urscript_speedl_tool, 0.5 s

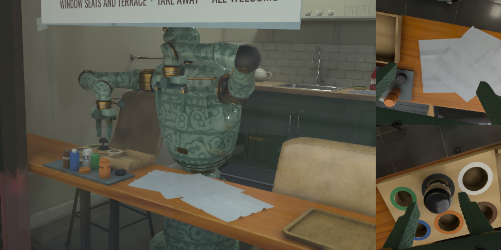R -352 387 1711, 0 100 0, 79 0 -62, 54. L -56 220 1477, 0 100 0, 79 0 -61, 110. Base. Camera 474, 1 19 98, 100 -4 0

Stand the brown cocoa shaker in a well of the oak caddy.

speedl(in_tool([0.000, 0.000, -0.015, 0.00, 0.00, 0.00]), a=5) # right
rq_move(130) # right
speedl(in_tool([0.000, 0.000, 0.000, 0.00, 0.00, 0.00]), a=5) # left
rq_move(0) # left
set_base([0.000, 0.000, 0.000])
